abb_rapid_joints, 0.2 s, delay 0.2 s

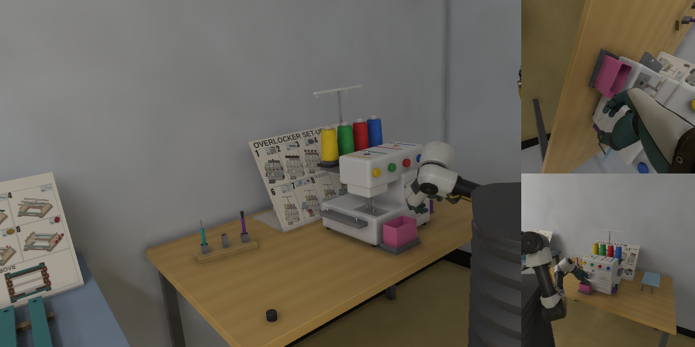R joints -14 11 130 -29 -98 -38, 256 -405 857, -31 -80 -52, 82 5 -56, 34, tips 15 22 125, 24 72 126, 6 72 125, -10 41 66, -21 39 60. Torso joints 332. Base. Camera 198 782 1277, 45 -86 -25, -89 -43 -10
MoveAbsJ [-14.2,11.1,129.9,-28.6,-97.8,-37.6], vmax, fine, tool0;
g_MoveTo 34.4;
Set_thumb [14.6,22.3,124.5];
Set_index [23.7,71.8,125.7];
Set_middle [6.4,71.7,125.4];
Set_ring [-9.9,40.6,66.1];
Set_little [-21.5,39.3,59.8];
Set_torso [332.2];
Set_base [0.0,0.0,0.0];

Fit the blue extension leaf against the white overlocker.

MoveAbsJ [-19.6,12.0,126.6,-35.1,-93.5,-49.1], vmax, fine, tool0;
Set_thumb [14.8,22.3,124.5];
Set_middle [6.7,71.9,125.4];
Set_ring [-10.0,40.6,66.1];
Set_little [-21.2,39.4,59.8];
